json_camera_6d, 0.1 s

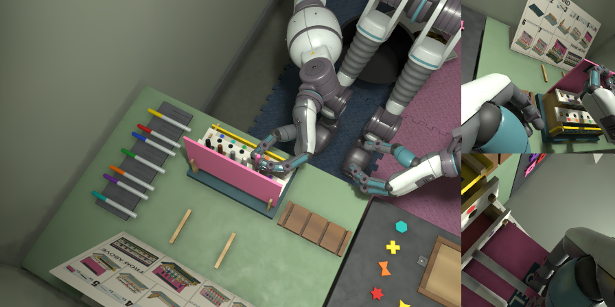R 70 12 996, -89 38 -26, 45 84 -31, 6, tips 22 44 153, 29 70 154, 6 70 154. L 317 12 1051, -65 -38 66, 51 -86 0, 40, tips 21 -28 153, 30 -88 155, 6 -88 154. Camera 1147, -1 -37 -93
{"right": {"position": [0.070, 0.012, 0.996], "rotation": [-0.100, 0.394, 0.914, 0.452, 0.836, -0.312], "gripper": 0.006, "thumb": [0.022, 0.044, 0.153], "index": [0.029, 0.070, 0.154], "middle": [0.006, 0.070, 0.154]}, "left": {"position": [0.317, 0.012, 1.051], "rotation": [-0.569, -0.336, -0.751, 0.509, -0.861, 0.000], "gripper": 0.040, "thumb": [0.021, -0.028, 0.153], "index": [0.030, -0.088, 0.155], "middle": [0.006, -0.088, 0.154]}}

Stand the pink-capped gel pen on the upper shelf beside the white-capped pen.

{"right": {"position": [0.070, 0.014, 1.002], "rotation": [-0.100, 0.395, 0.913, 0.452, 0.836, -0.312], "gripper": 0.000, "thumb": [0.024, 0.066, 0.145], "index": [0.029, 0.056, 0.148], "middle": [0.006, 0.063, 0.151]}, "left": {"position": [0.318, 0.012, 1.051], "rotation": [-0.569, -0.337, -0.750, 0.509, -0.861, 0.000], "gripper": 0.040, "thumb": [0.021, -0.027, 0.153], "index": [0.030, -0.088, 0.155], "middle": [0.006, -0.088, 0.154]}}
